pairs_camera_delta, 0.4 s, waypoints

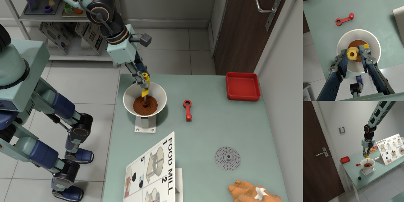R -25 -75 867, 36 56 74, -10 82 -57, 29. Camera 888, -2 -58 -82

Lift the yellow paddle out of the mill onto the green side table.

position x=+48 y=-65 z=+30 rotation rx=-0.3 ry=-4.9 rz=-6.7 grip=-28
